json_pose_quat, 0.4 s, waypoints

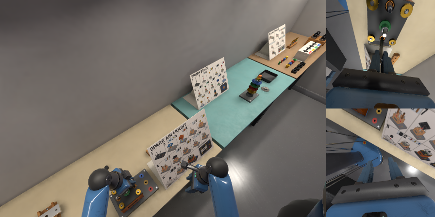R 302 -152 1013, 5 30 -95, 95 -31 -5, 44. L 348 116 1001, 21 -33 -92, 84 54 0, 11. Base. Camera 109 -9 1765, 67 -7 -74, -11 -99 0
{"right": {"position": [0.302, -0.152, 1.013], "rotation": [0.110, -0.801, -0.577, -0.111], "gripper": 0.044}, "left": {"position": [0.348, 0.116, 1.001], "rotation": [0.175, 0.469, 0.860, -0.096], "gripper": 0.011}, "base": [0.000, 0.000, 0.000]}

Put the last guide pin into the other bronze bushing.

{"left": {"position": [0.348, 0.116, 0.987], "rotation": [0.174, 0.470, 0.860, -0.096], "gripper": 0.000}}
